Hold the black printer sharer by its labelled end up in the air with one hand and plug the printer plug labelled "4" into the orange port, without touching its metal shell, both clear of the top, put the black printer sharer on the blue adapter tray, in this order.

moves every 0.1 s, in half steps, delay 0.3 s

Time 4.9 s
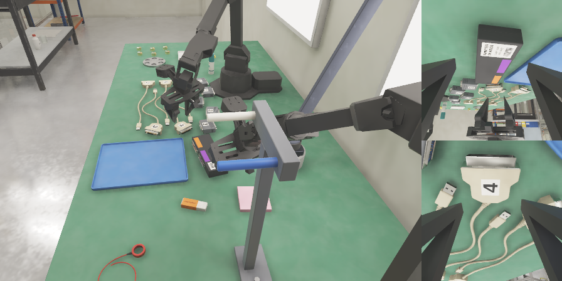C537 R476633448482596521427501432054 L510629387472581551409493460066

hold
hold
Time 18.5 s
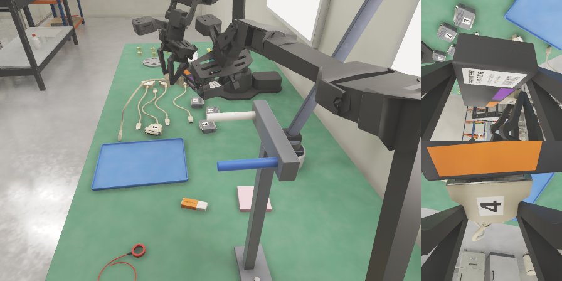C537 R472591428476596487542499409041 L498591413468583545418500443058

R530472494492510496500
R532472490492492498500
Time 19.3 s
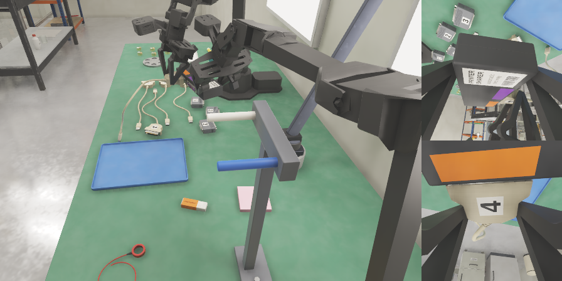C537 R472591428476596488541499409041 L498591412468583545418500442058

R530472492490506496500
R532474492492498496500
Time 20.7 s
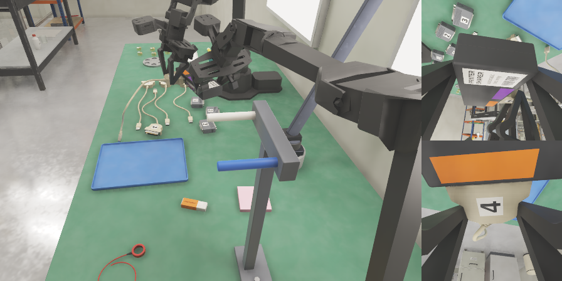C537 R472591428475596488539498408042 L497590412468583545418500443058

R473568416494468498500 L476524456518470510500
R471576406494464498500 L478534450518466512500
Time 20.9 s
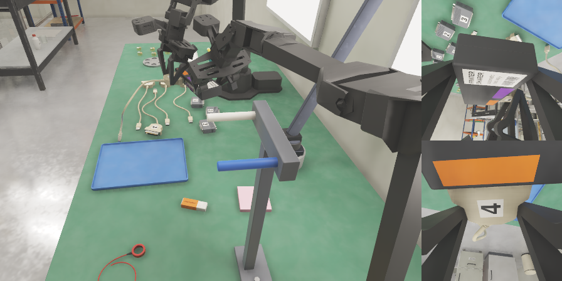C537 R471592426476596486542497409042 L496592411467582546418500442058

R473584400492462498500 L480556444514462512500
R475590398492460498500 L480574444510462510500
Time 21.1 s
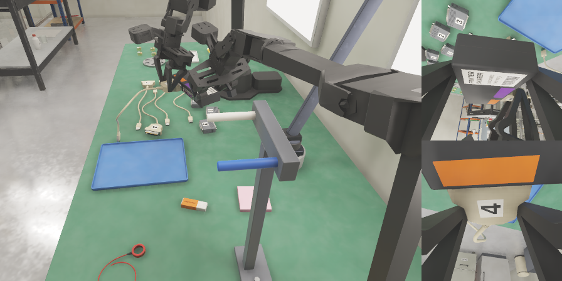C537 R469596423477596485547497412042 L495595409465582545421501438058

R473590400492462498500 L480576444508464510500
R473588402492462498500 L478574448508464510500
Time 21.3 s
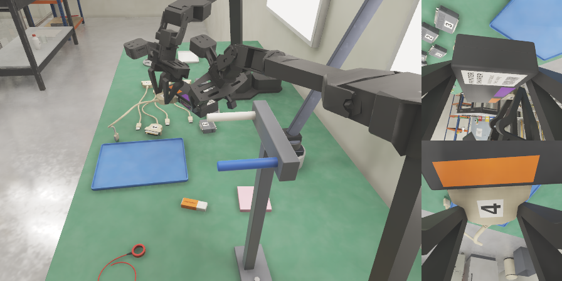C537 R466604415480596482558497419042 L494603405458580543429501429058

R475584408494464498500 L478572452506468510500
R481578418496468498500 L480570460504472510500
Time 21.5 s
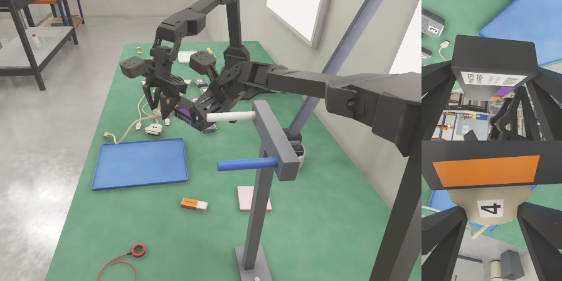C537 R465612407484596479567495426042 L493611400452579539438500422058

R488570436496478500500 L486566468502482508500
R496562454496486502500 L494564478502490506500
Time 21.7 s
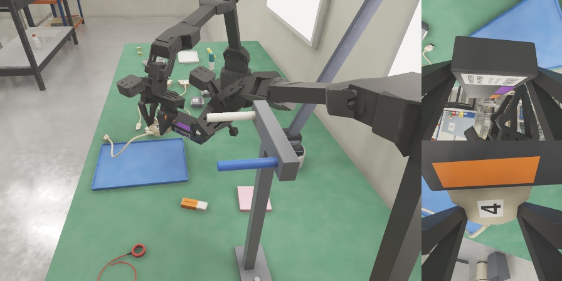C537 R464618402486596477572494431042 L491615397448577536444501417058

R502554470496492502500 L500558486
R504548482498496500500 L502552494
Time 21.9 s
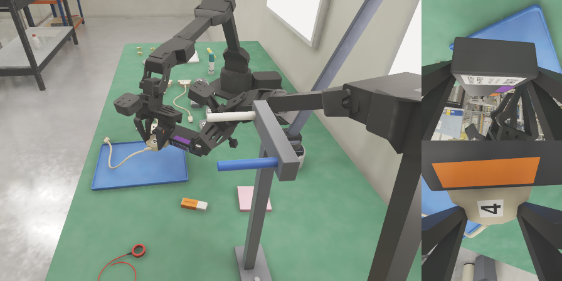C537 R462627394490596475580493440042 L490623392442576531454501411058

R504536486 L502542498
R504528490498500500500 L504534500
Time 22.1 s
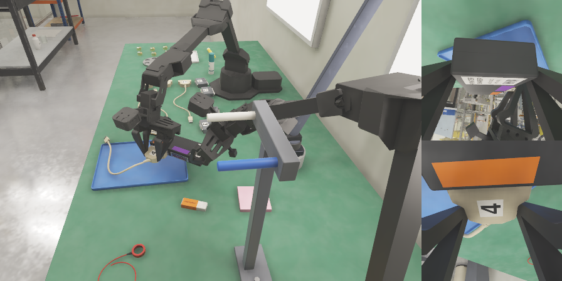C537 R462633391491596475581493442042 L489629391441575529456500410057

R502514490 L504520500
hold
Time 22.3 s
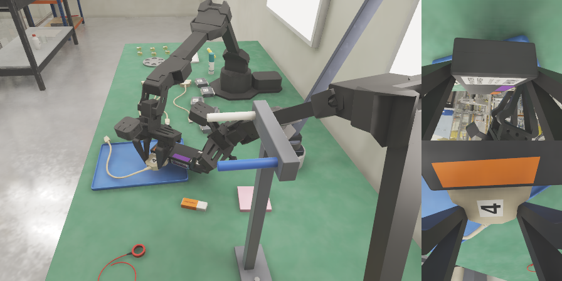C537 R462637390491596475582493443042 L489633390440575529457500410057

L502502502
L502498504500502500500
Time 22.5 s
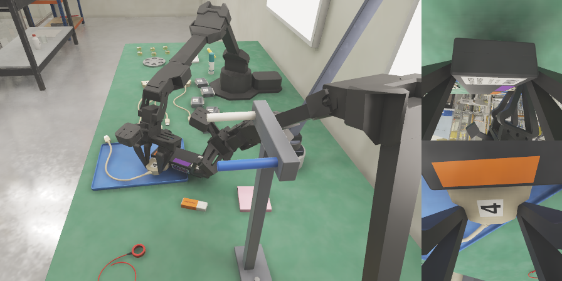C537 R462639390492597475582492443042 L489635390440574529457500410057

L502498504
hold
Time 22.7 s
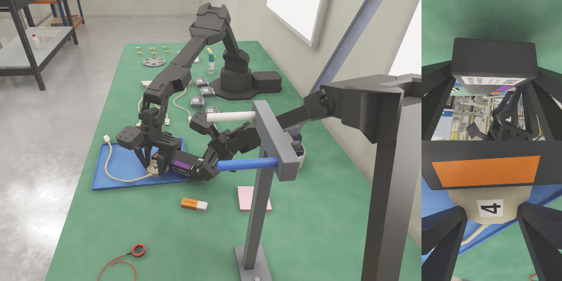C537 R462641390492597475582492443042 L490637390440574529457500410057

R500490494498500502524 L502496504500500500510
hold
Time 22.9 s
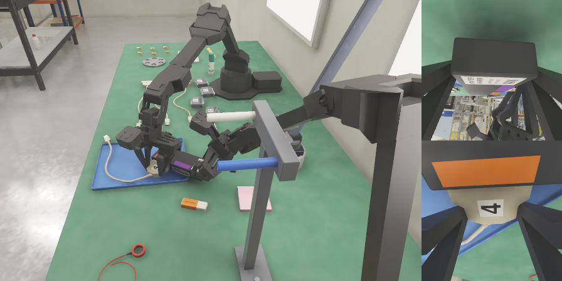C537 R462641390492597475582492443042 L490637390440574529456500410057

R500490494
hold
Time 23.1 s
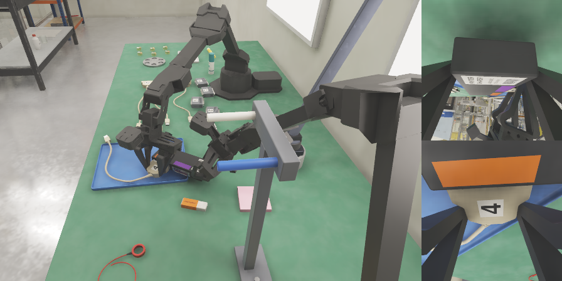C537 R462641390492597475582492443042 L490637389440575529456500410057

L498492506502502502500
hold
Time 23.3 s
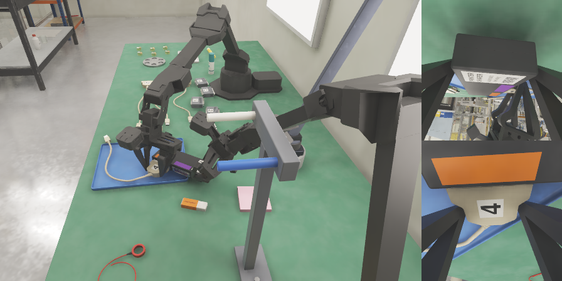C537 R462641390492597476582493443057 L490638389440575528456500410066

R500482492496500502500 L498488506
R498450486490500504500 L494468512506500504500
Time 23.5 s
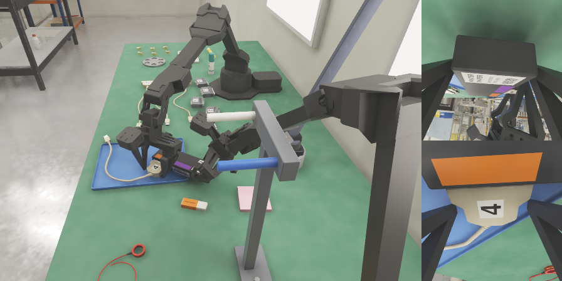C537 R462641390492597476582493443066 L490638389440575528456500410066

R496416480486500506500 L490444516510500506500
R496394480486500508500 L490424518
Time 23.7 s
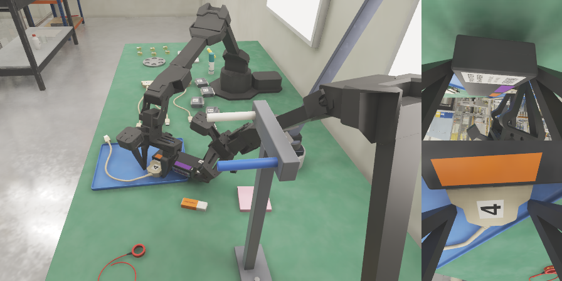C537 R462641390492597476582493443066 L490638389440575529456499410066

R496382482486502506500 L492406516
R498402488494514496500 L498394502
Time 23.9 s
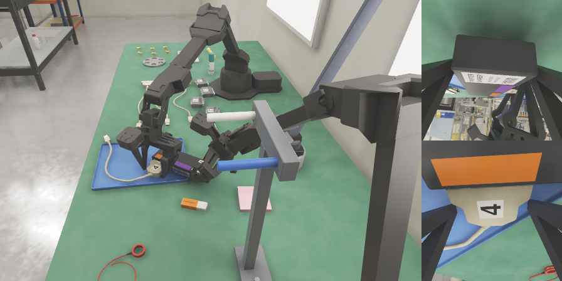C537 R462641390492597476582493443066 L490637389440575528456499410066

R504432494502530484500 L506392480510498502500
R522444498508552470500 L516394448
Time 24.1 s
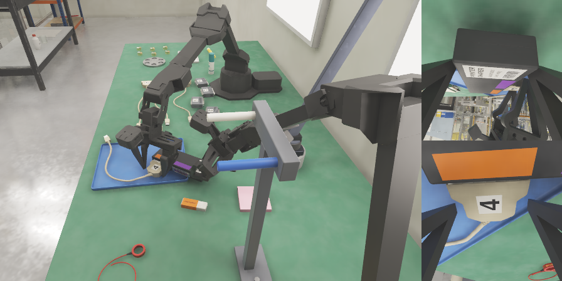C537 R462639390491597475582493443066 L490635390440575528456499410066

R538456502514568458500 L527406416
R552466506518578452500 L533426400
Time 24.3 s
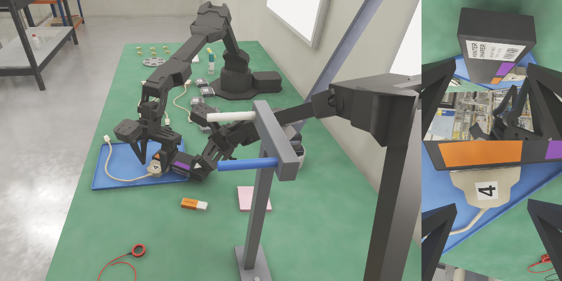C537 R463633389493597476578490438066 L490629389440574529456499410066

R560468508518582450500 L533444398
R564478510520584448500 L529460414
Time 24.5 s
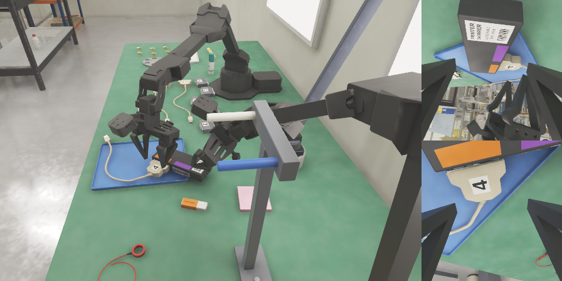C537 R465630390499598481564486425066 L492623384440574529456500410066

R568480510520586448500 L522472432
R566462504514586448500 L514478458
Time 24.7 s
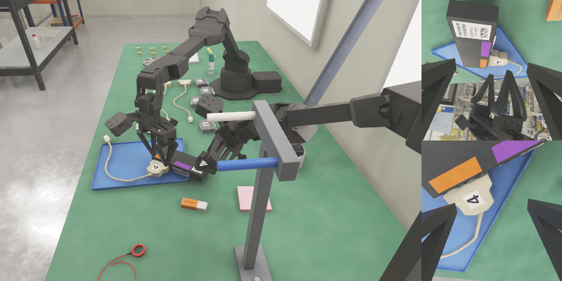C537 R470629391509599486543484411066 L495620376440574530456500410066

R564438498506586452500
R564438496506584452500
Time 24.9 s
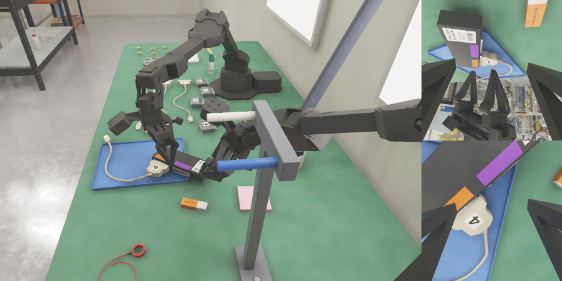C537 R475629392520597489518485403066 L497619370440574530456500410066

R560432490504582456500
R550436484502572462500
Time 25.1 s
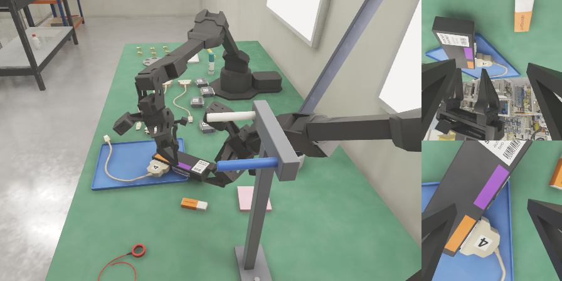C537 R480629392531594489492491401066 L498619368440574529456500410066

R540448482500558470500
R524450484496538480500
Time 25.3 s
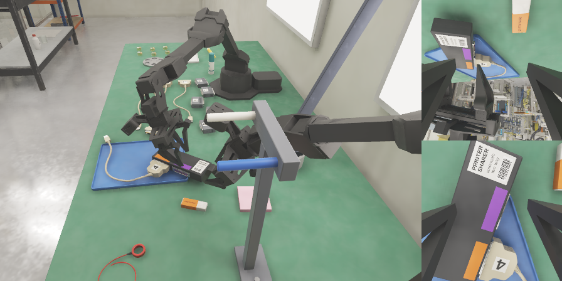C537 R484628392538591486474497404066 L498619367440574529456500410066

R512448486
hold
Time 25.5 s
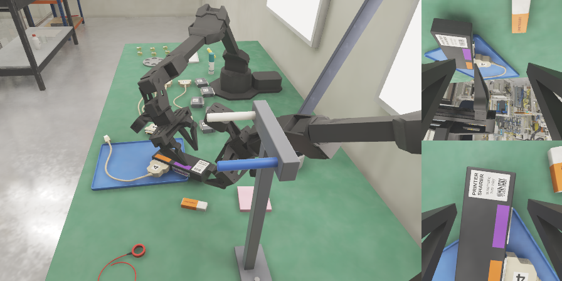C537 R490628391546587481452506413066 L498619367440574529456500410066

hold
R506462490490504506500
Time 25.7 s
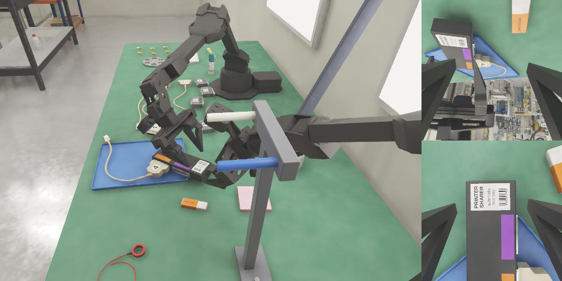C537 R491628391549585479446510416066 L498619367440574529456500410066

R516484488490506508500
R520520490494504506500
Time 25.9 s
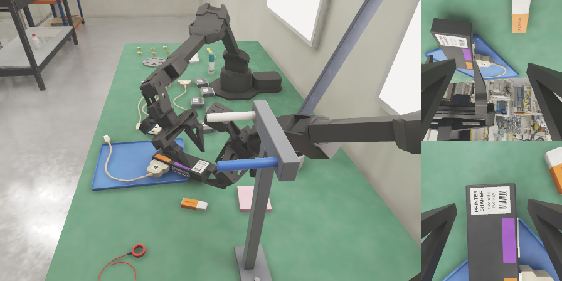C537 R491628391549584478445510417066 L498619367440574529456500410066

R520546492498502504500
R512544494498500502500
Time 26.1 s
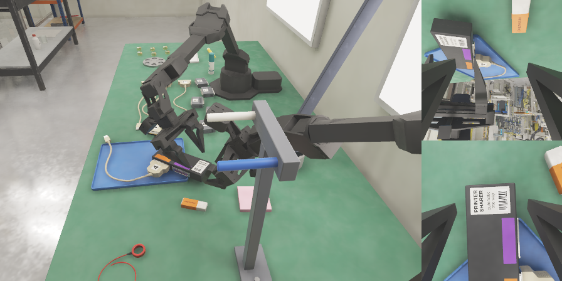C537 R492630391548585478444510418066 L498619367440574529456500410066

R506540494498500500460
R504526496498500500460
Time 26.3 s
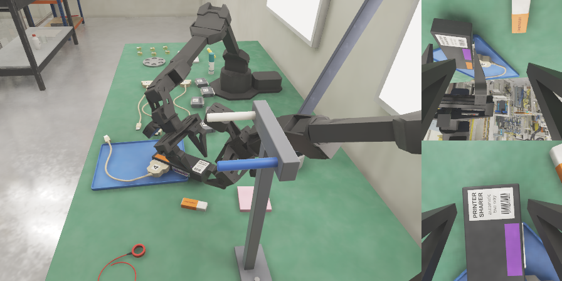C537 R494634390547585477443509418066 L498619367440574529456500410066

R502508496498500500460
hold
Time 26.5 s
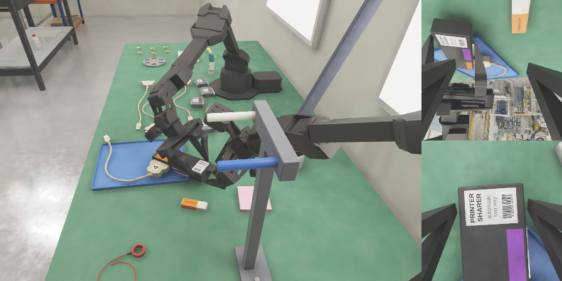C537 R494638390547585477443509418066 L498619367440574529456500410066

hold
R502494496498500500460
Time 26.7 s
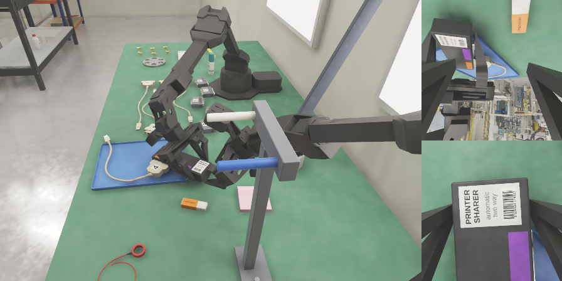C537 R494639390547585477443510418066 L498619367440574529456500410066

R502488494496500500490
R498460490492500502490
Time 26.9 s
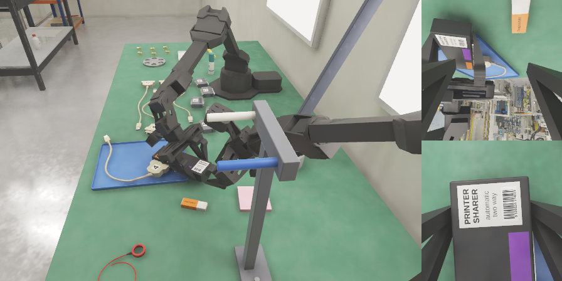C537 R494640390547585478443510418057 L498619367440574529456500410066

R496428486488500506490
R488408488488502506500
R476392492486504508500
R448388498486508510500
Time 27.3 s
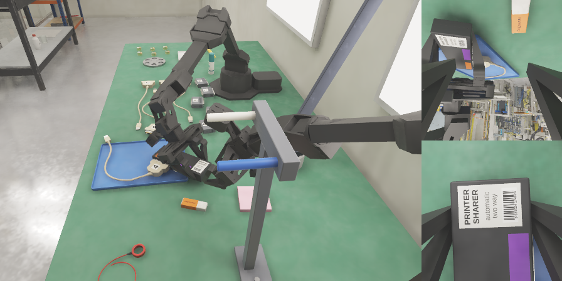C537 R494640390547585478443510418056 L498619367440574529456500410066

R418402505486512512500
R390444515490514512500
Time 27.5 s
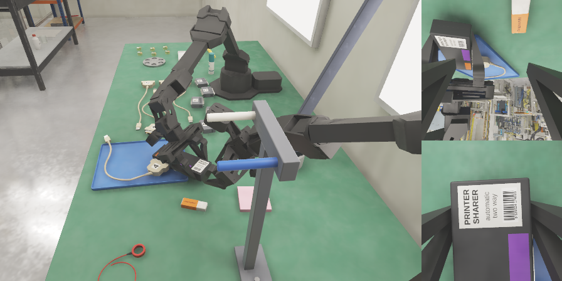C537 R494638390547585478443510419056 L498619367440574529456500410066

R376484523492516510500
R388510521494514508500
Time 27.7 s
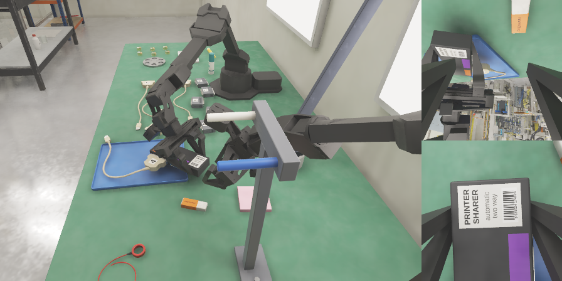C537 R491635391546586477442509419056 L498619367440574529456500410066

R412534517498512506500
R446538510498510504500
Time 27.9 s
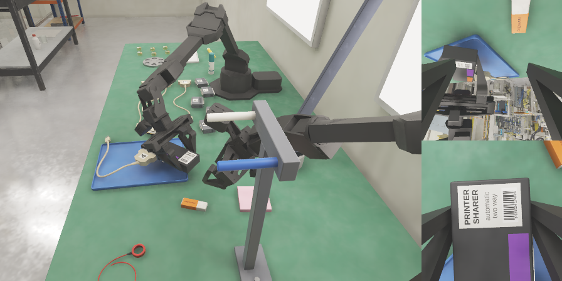C537 R481633393542587473438506422056 L498619367440574529456500410066

R474528502496506502500
R488514498
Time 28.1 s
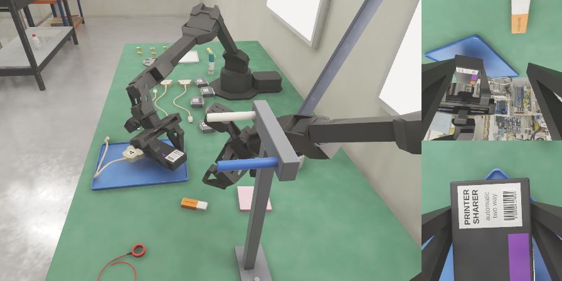C537 R474636395541587472435506424056 L498619367440574529456500410066

hold
hold
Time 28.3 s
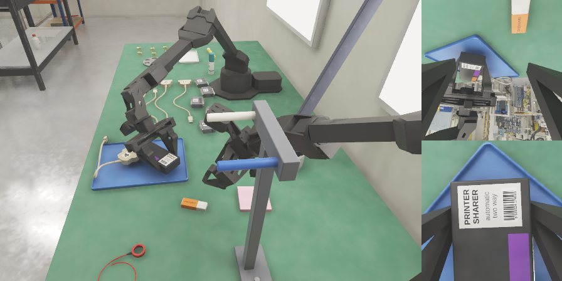C537 R471639395540587472434506425056 L498619367440574529456500410066

hold
R496492498498502500510
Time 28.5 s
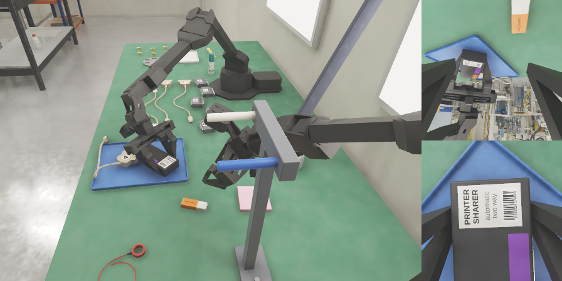C537 R471641396540587471434506425056 L498619367440574529456500410066

hold
hold
hold
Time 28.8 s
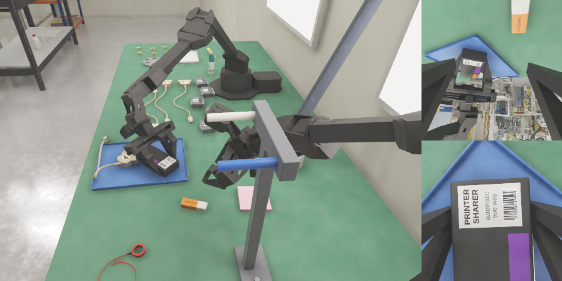C537 R471641396540587471434506425056 L498619367440574529456500410066

R494486496498502502500
R492456492494502504500
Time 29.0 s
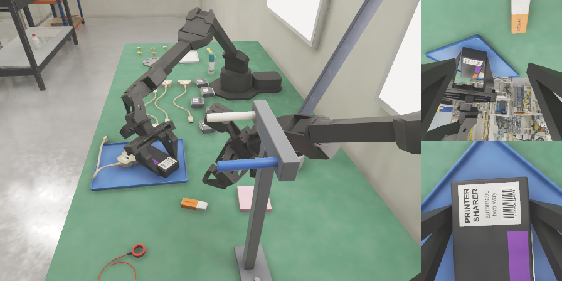C537 R471641396540587471434506425066 L498619367440574529456500410066

R490424486490502508500
R488398486488502510500
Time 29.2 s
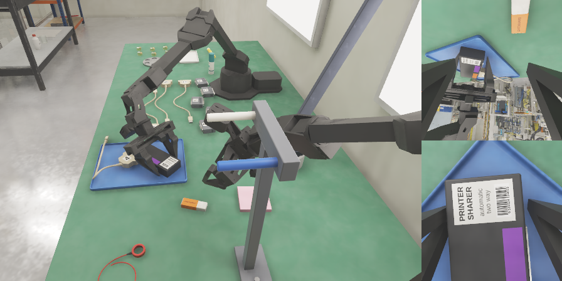C537 R471641396540587471434506425066 L498619367440574529456500410066

R488374488488500510500
R498354500488500508500
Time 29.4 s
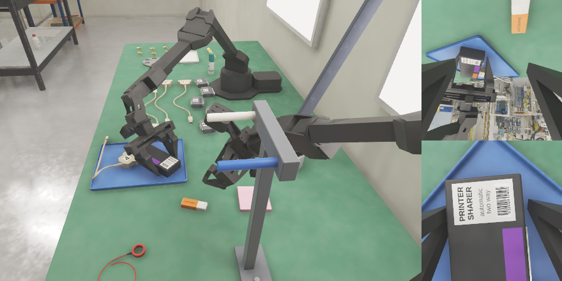C537 R471641396540587471433506426066 L498619367440574529456500410066

R510346516
R524348534
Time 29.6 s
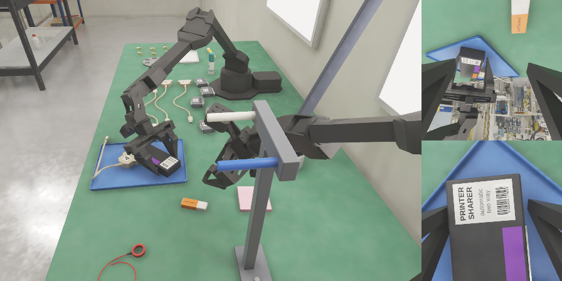C537 R471640396540587472433506426066 L498619367440574529456500410066

R534358548
R530386540490500506500
